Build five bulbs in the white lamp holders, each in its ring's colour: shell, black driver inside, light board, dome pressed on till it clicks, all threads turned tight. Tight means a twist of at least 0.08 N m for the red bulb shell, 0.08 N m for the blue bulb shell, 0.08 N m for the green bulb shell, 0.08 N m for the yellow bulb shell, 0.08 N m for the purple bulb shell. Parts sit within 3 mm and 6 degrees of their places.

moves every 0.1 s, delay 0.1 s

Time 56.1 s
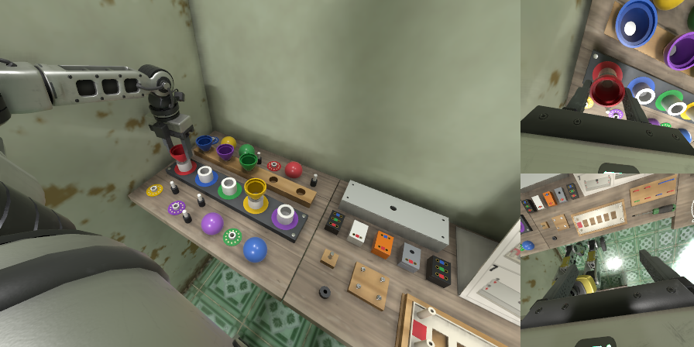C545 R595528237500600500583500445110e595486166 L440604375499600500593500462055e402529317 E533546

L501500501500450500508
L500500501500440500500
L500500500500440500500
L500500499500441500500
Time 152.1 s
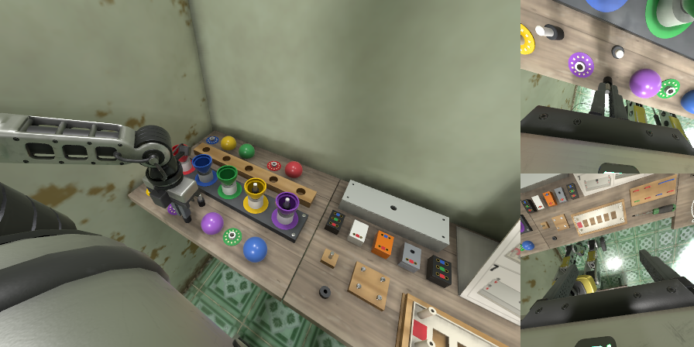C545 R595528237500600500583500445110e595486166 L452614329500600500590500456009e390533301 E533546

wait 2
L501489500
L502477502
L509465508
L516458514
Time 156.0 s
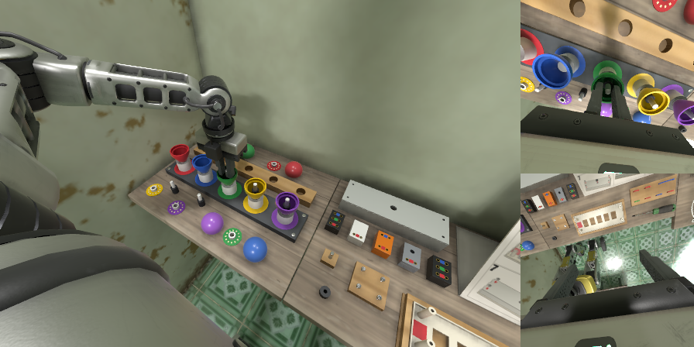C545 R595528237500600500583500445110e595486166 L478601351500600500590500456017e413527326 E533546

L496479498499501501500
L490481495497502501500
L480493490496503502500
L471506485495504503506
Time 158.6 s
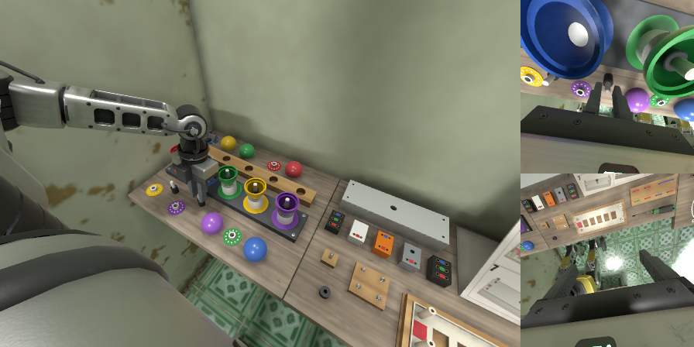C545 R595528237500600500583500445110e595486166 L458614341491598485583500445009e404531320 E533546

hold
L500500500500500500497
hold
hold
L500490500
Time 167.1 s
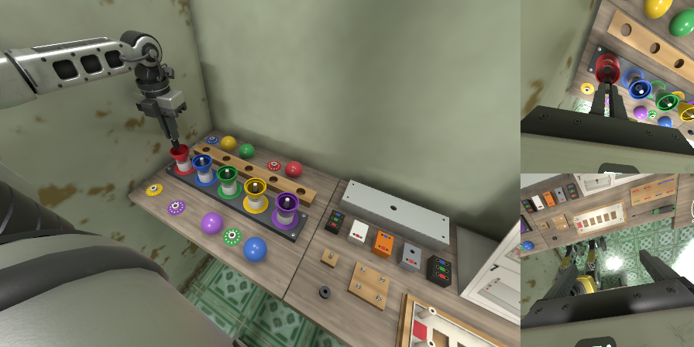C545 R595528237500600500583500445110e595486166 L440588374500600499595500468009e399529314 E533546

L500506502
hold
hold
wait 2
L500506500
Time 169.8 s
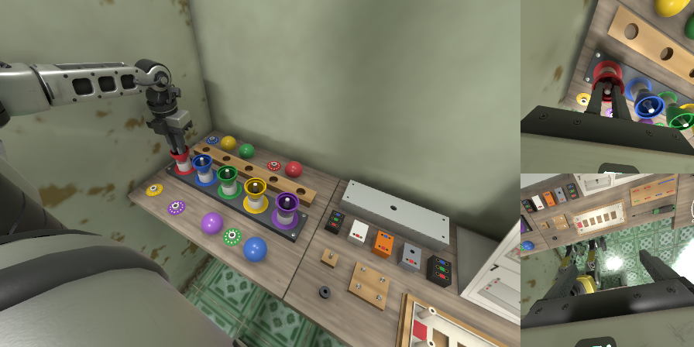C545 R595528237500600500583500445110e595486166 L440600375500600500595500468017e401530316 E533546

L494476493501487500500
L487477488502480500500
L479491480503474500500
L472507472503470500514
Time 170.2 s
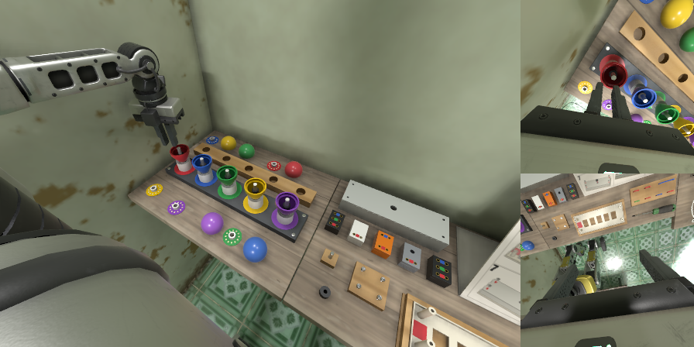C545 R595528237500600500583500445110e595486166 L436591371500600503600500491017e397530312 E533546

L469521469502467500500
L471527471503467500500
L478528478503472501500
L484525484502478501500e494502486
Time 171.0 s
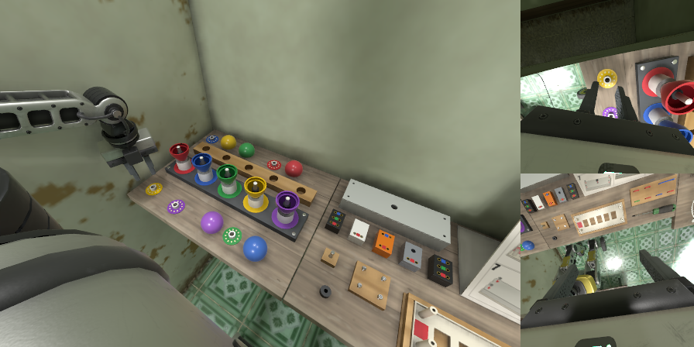C545 R595527237500600500583500445110e595486166 L420607355495600507583500556031e386529293 E533546

L501500501500500500500
hold
L500500500
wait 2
L500507500
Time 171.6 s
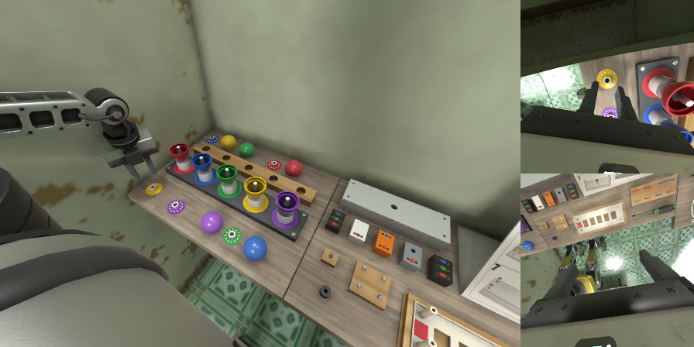C545 R595527237500600500583500445110e595486166 L420607355495600507583500556031e386529294 E533546

L500515500
L500521500
L500523500
L500520500
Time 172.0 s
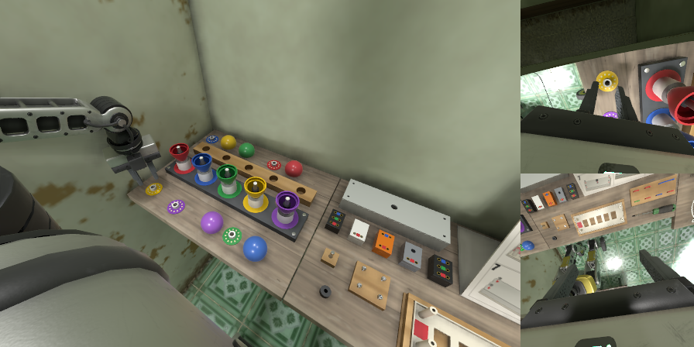C545 R595527237500600500583500445110e595486166 L420613355495600507583500556031e387529296 E533546

L500516500
L500510500
L500506500
L500503500
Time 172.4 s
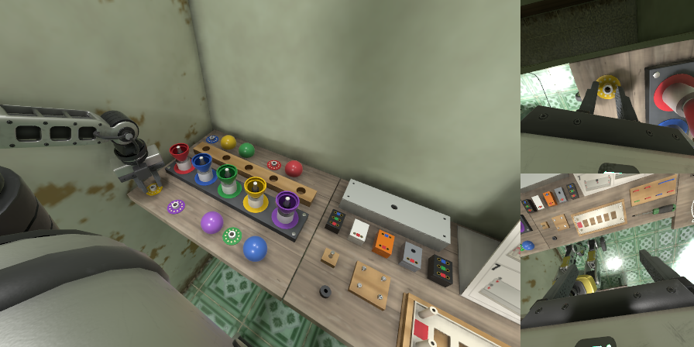C545 R595527237500600500583500445110e595486166 L420620355495600507583500556031e389529299 E533546

hold
hold
L500500500500500500481
hold
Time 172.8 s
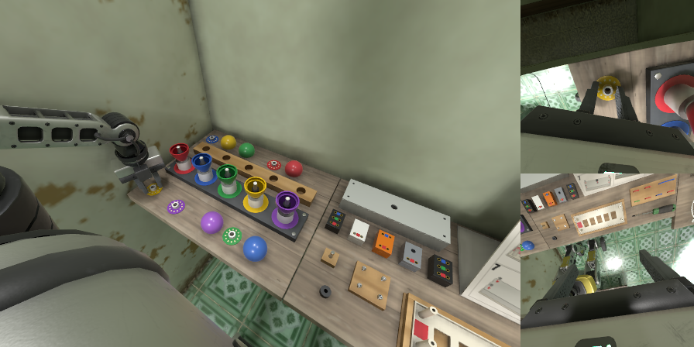C545 R595527237500600500583500445110e595486166 L420620355495600507583500556031e389529299 E533546

hold
hold
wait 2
L501490500
L504479499
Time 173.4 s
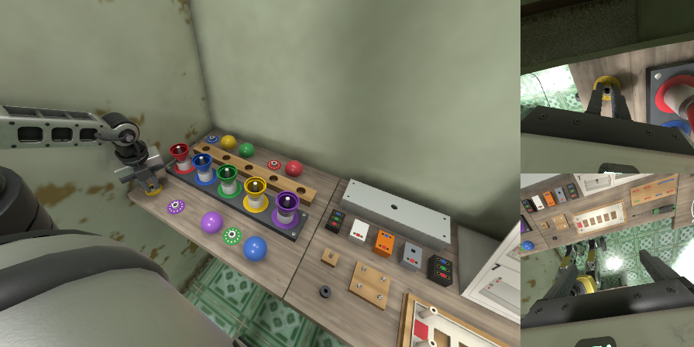C545 R595527237500600500583500445110e595486166 L420620355495600507583500556016e389529299 E533546

L514470497
L525466495
L535468493
L542474492
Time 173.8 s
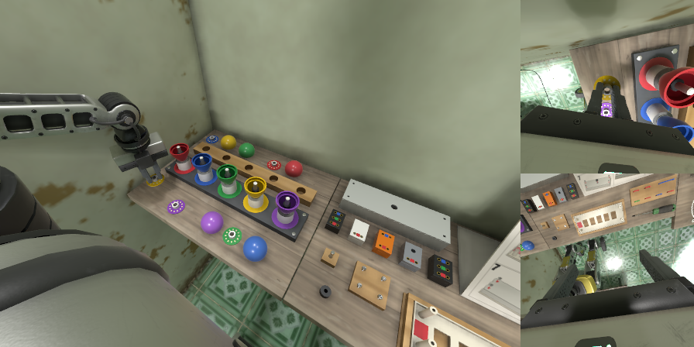C545 R595527237500600500583500445110e595486166 L428607354495600507583500556016e387529297 E533546

L546480491
L547484491
L548487491
L548489490e521500530
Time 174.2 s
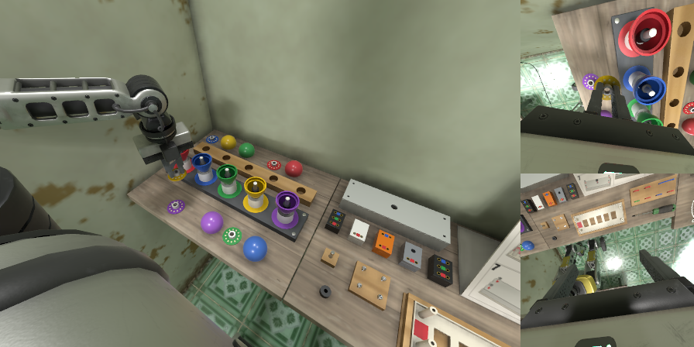C545 R595527237500600500583500445110e595486166 L448598350495600507583500556016e392529304 E533546

L549489490e524497532
Re501498499 L549490490e529496532
L548491490e532497533
L548491491e536497532
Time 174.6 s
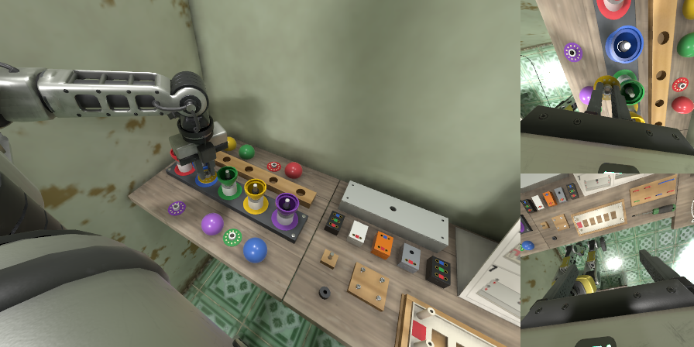C545 R595528237500600500583500445110e595486166 L469595345495600507583500556016e402530318 E533546

L548493490e539497528
L547495491e541498526
L540500492e537498520
L532504493
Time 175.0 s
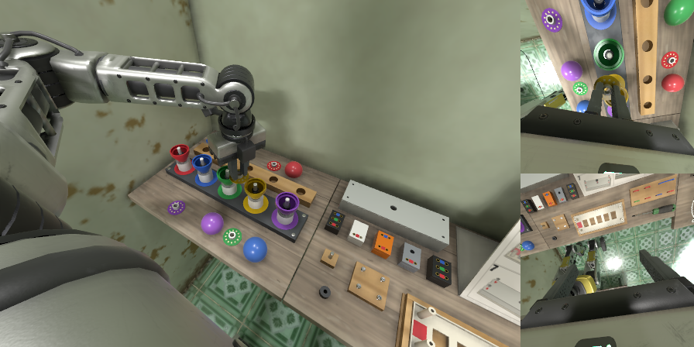C545 R595528237500600500583500445110e595486166 L490592341495600507583500556016e419529330 E533546

L520506496
L510507498
L503505499
hold
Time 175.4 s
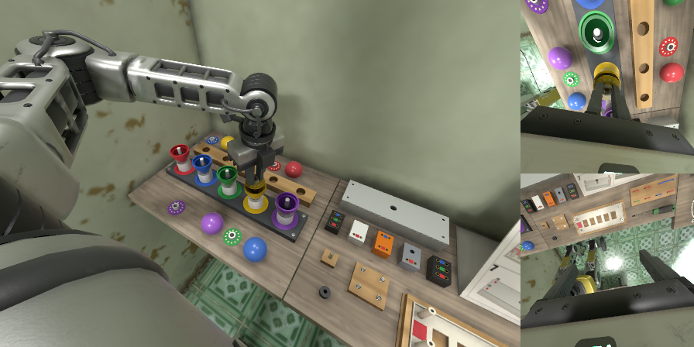C545 R595528237500600500583500445110e595486166 L497595339495600507583500556016e429529334 E533546

hold
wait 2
L499505501
L499511501
L500513500
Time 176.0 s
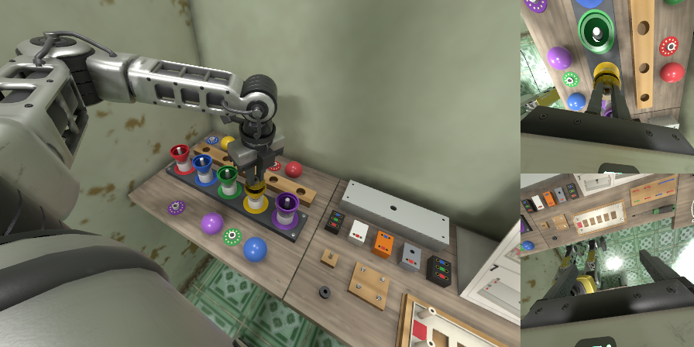C545 R595528237500600500583500445110e595486166 L497595339495600507583500556016e429529335 E533546

L500511500
L500507500
L500505500
hold
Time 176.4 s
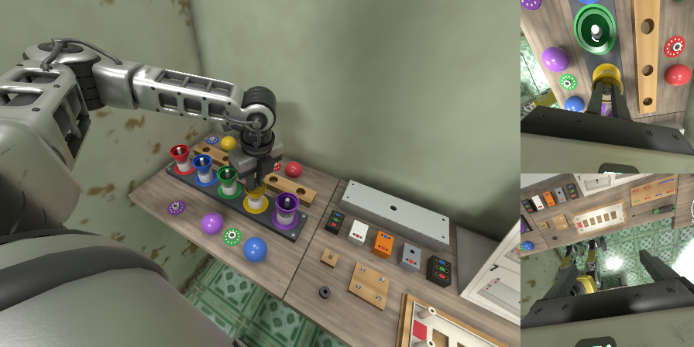C545 R595528237500600500583500445110e595486166 L497600340495600507583500556016e429531335 E533546

hold
hold
L500500500
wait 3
L500500500500500500510
L500500500500500500505
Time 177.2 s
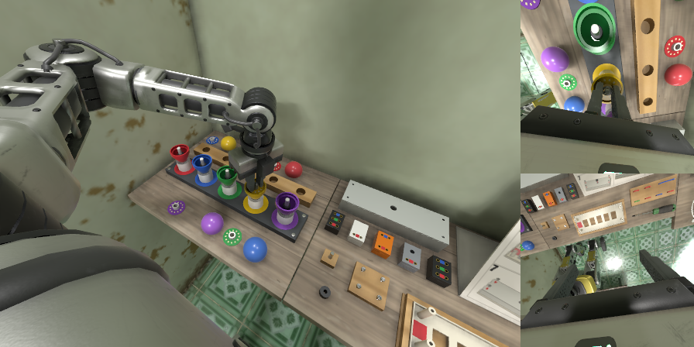C545 R595528237500600500583500445110e595486166 L497600340495600507583500556016e429531335 E533546

hold
hold
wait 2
L500492500
L499483499
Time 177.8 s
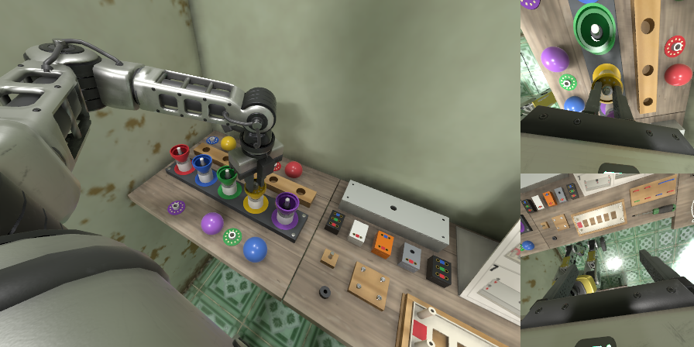C545 R595528237500600500583500445110e595486166 L497600339495600507583500556021e429531335 E533546

L496480494
L492484486499500499500
L484496476498500499500
L479509467497500499510
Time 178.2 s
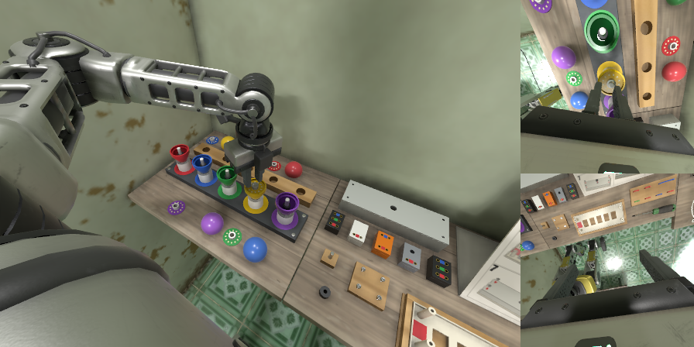C545 R595528237500600500583500445110e595486166 L495593337496600507583500556021e426529333 E533546

L477519464497500498500
L479524466497500498500
L484524473497500498500
L489523481497500499500
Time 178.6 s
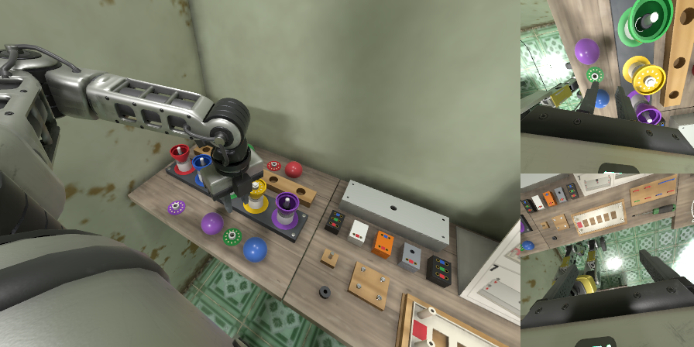C545 R595528237500600500583500445110e595486166 L486600322499600503583500556031e416532328 E533546

L494518490
L497512496499500500500
L499506499
hold
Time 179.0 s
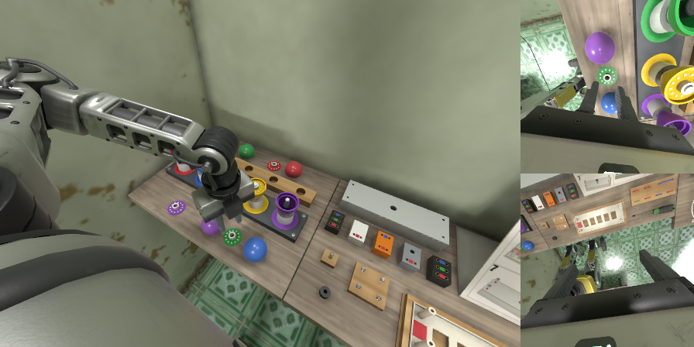C545 R595528237500600500583500445110e595486166 L483608317500600500583500556031e414535327 E533546

hold
hold
hold
L500507500
L500515500
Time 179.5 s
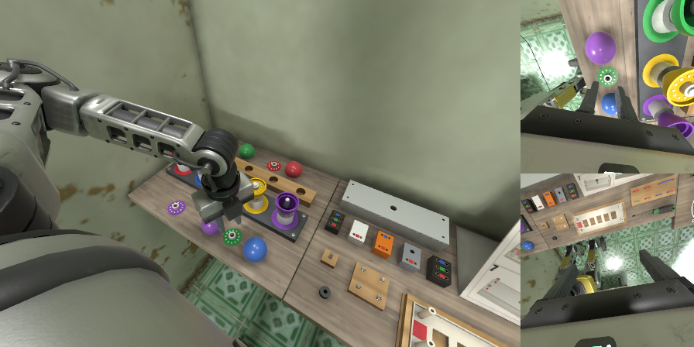C545 R595528237500600500583500445110e595486166 L483608317500600500583500556031e414535327 E533546

L500521499e506505503
L500523499e507504504
L500520500
L500515500
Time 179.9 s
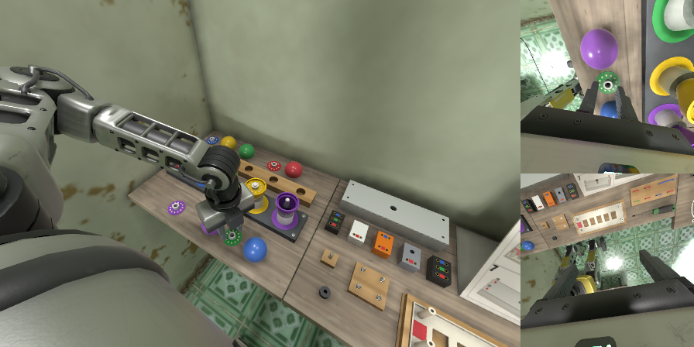C545 R595528237500600500583500445110e595486166 L483618316500600500583501556031e416537328 E533546

L500510500
L500506500
L500503500
hold
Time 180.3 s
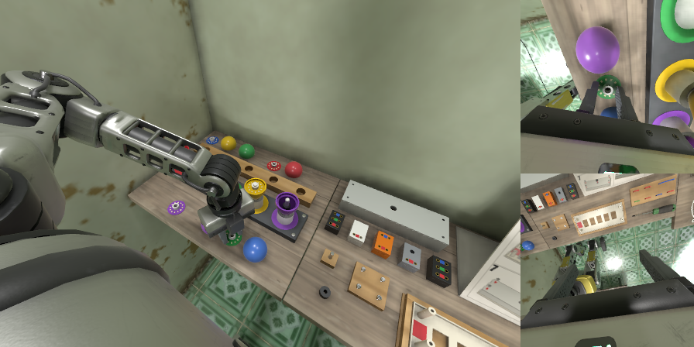C545 R595528237500600500583500445110e595486166 L483622316500600500583501556031e417539328 E533546

hold
L500500500500500500481
hold
hold
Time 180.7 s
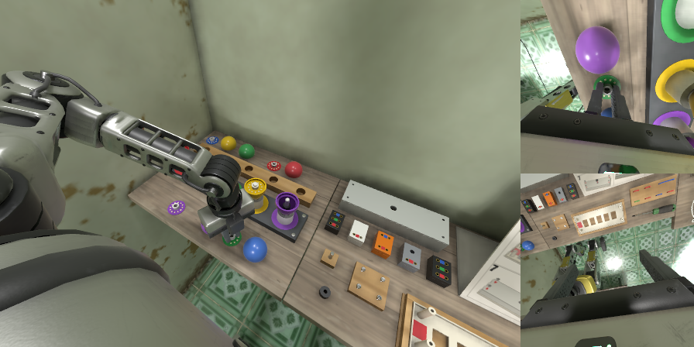C545 R595528237500600500583500445110e595486166 L483622316500600500583500556016e417539328 E533546

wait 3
L500489501
L500476503
L498464511
L497457521
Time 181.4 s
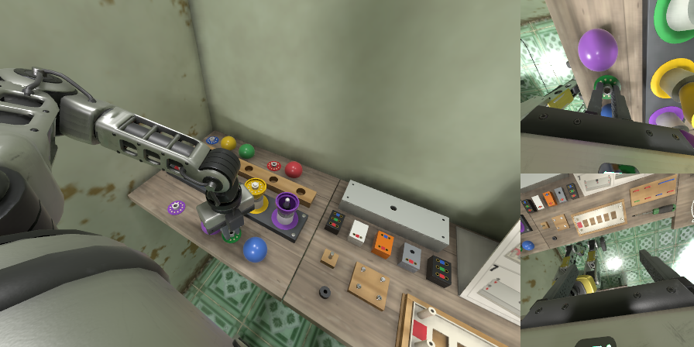C545 R595528237500600500583500445110e595486166 L483617317500600500583500556016e416537328 E533546

L496459531
L495466540500500500500
L494472546
L494478547
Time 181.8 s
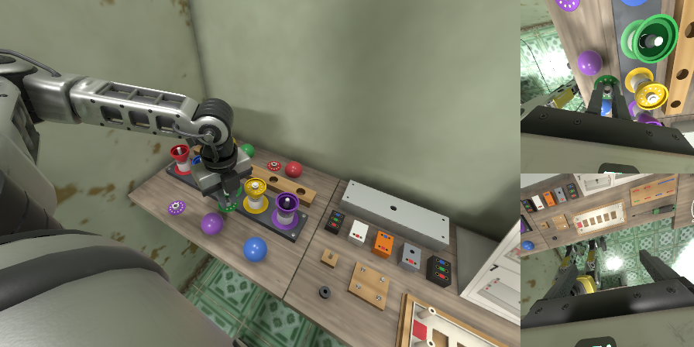C545 R595528237500600500583500445110e595486166 L481599330500600500583500556016e410531325 E533546

L495486543
L496494536
L497502523
L498508511
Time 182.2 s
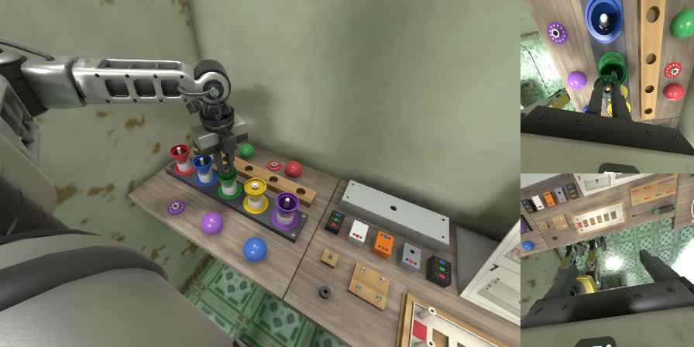C545 R595528237500600500583500445110e595486166 L479593348500600499583500556016e411530325 E533546

hold
L500502500
hold
hold
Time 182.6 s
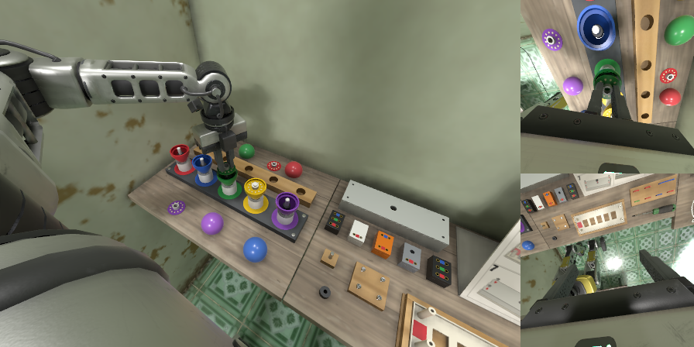C545 R595528237500600500583500445110e595486166 L478595351500600500583500556016e412530326 E533546

hold
L500506500
L500511500
L500512500
L500511501
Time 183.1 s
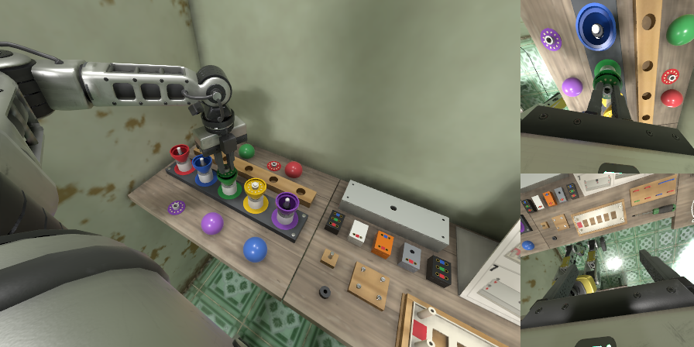C545 R595528237500600500583500445110e595486166 L478597351500600500583500556016e412531326 E533546

L500508501
L500505500
hold
hold
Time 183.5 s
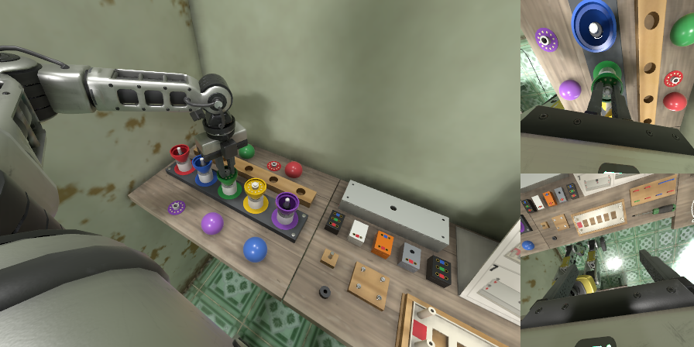C545 R595528237500600500583500445110e595486166 L478600351500600500583500556016e412532326 E533546

L500500500
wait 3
L500500500500500500510
L500500500500500500505
hold
hold
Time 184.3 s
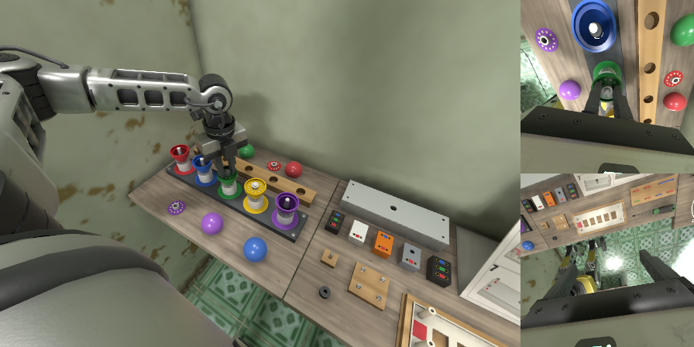C545 R595528237500600500583500445110e595486166 L478600351500600500583500556021e412532326 E533546

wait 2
L500492500500501500500
L501482501500503500500
L506475505500509500500
L511475510500514500500
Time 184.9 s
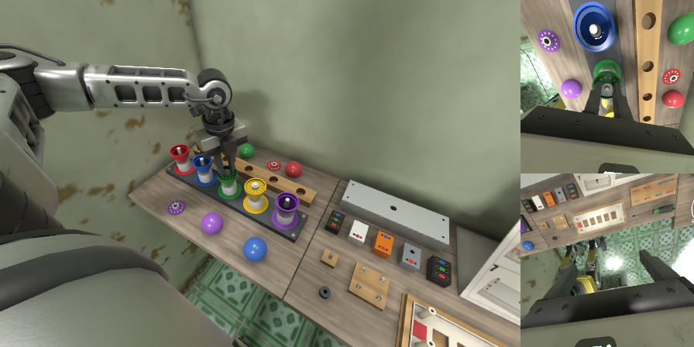C545 R595528237500600500583500445110e595486166 L479597351500600500584500554021e412531326 E533546

L518484516500516500500
L523496520500516500500
L525507522500517500500
L524512522500517500510
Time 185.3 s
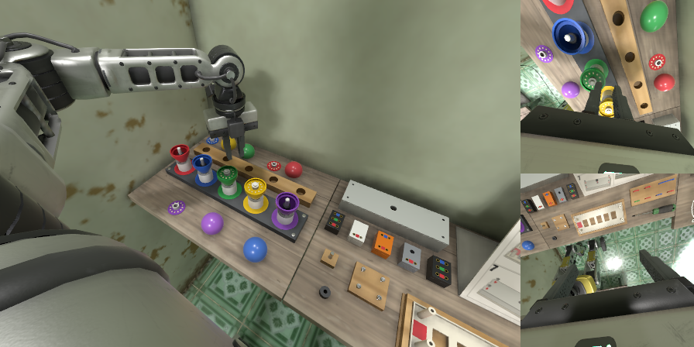C545 R595528237500600500583500445110e595486166 L486590358500600500594500534021e419530330 E533546

L523514522500516500500
L524515521500516500500
L524515521501517500500
L524514521501517499500e530502508
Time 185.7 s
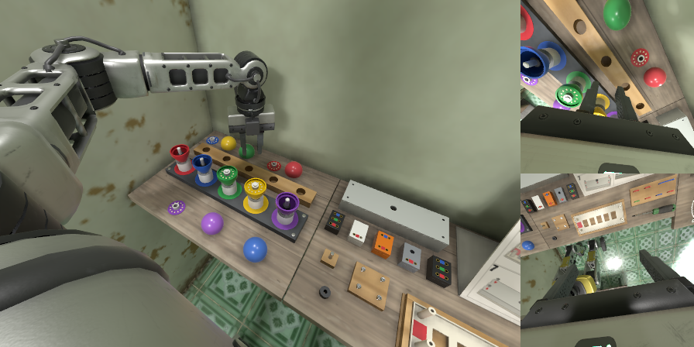C545 R595528237500600500583500445110e595486166 L496596367500600499600501509031e433532336 E533546

L523515521500517499500e533505507
L523515521500516500500
L520517519501515500500
L517516516501514500500
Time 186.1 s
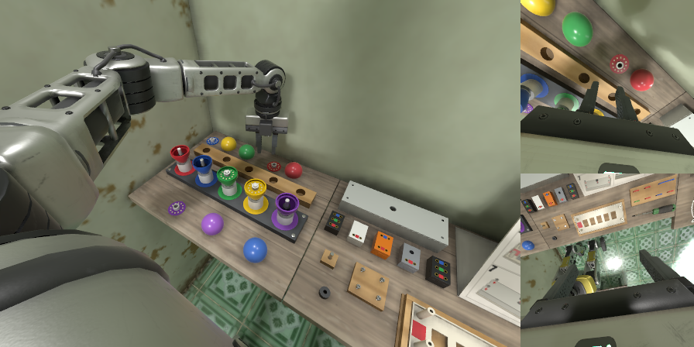C545 R595528237500600500583500445110e595486166 L507603376500600499599500484031e447535339 E533546

L512512510501510500500
L506509505500506500500
L502505503
hold
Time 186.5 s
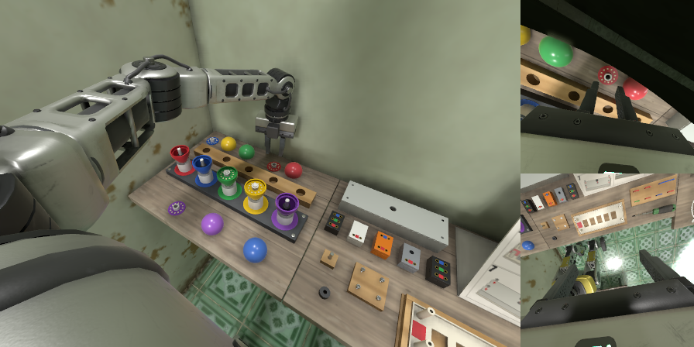C545 R595528237500600500583500445110e595486166 L512608381499600499595500469031e456539339 E533546

hold
hold
hold
L500507500
L500515500
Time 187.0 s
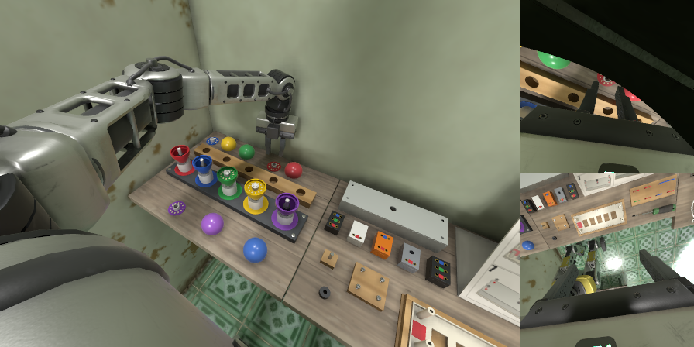C545 R595528237500600500583500445110e595486166 L512609381500600499595500468031e457539339 E533546

L500521499
L500523500
L500521500
L500516500
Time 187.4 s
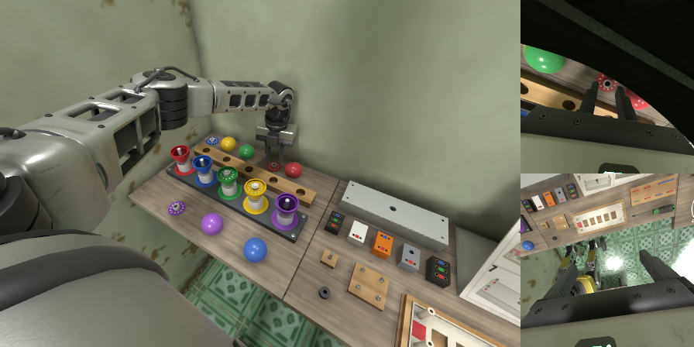C545 R595528237500600500583500445110e595486166 L512617381500600499595500468031e459543338 E533546

L500510500
L500506500
hold
hold
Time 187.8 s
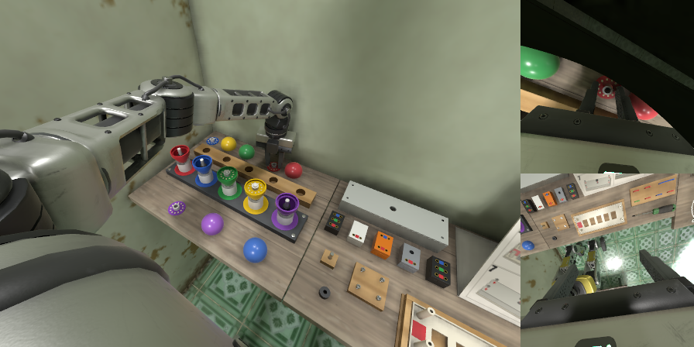C545 R595528237500600500583500445110e595486166 L512622381500600499595500468031e460545337 E533546

L500500500500500500481
hold
hold
hold
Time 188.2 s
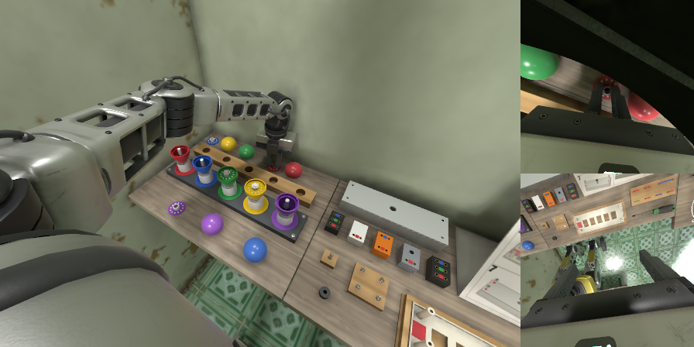C545 R595528237500600500583500445110e595486166 L512622381500600500595500468016e460546337 E533546

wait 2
L498490500
L494479499
L481471498
L467469497
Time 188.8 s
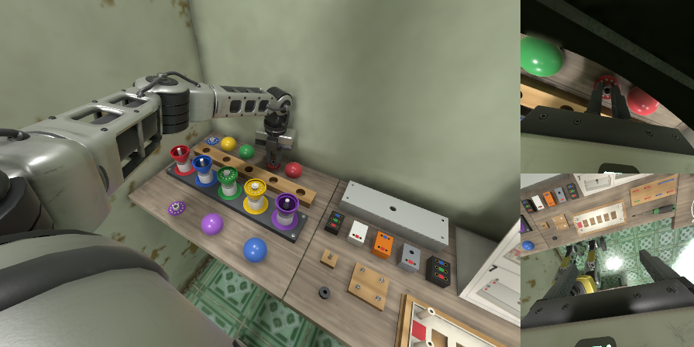C545 R595528237500600500583500445110e595486166 L511618381500600500595500468016e457543338 E533546

L458471497
L454476496
L452480495500500500500
L452482495
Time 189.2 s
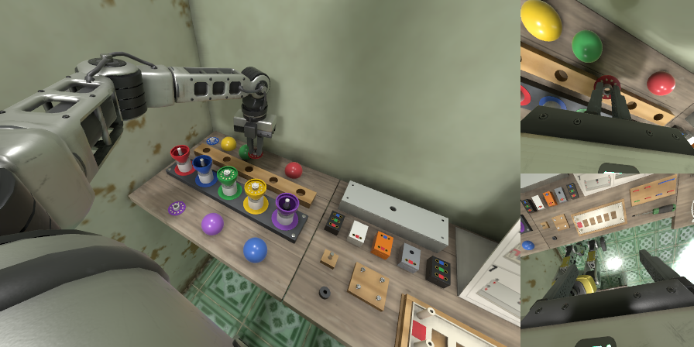C545 R595528237500600500583500445110e595486166 L494606380500600500595500468016e438536337 E533546

L451484496
L450486496
L450487495
L450487495
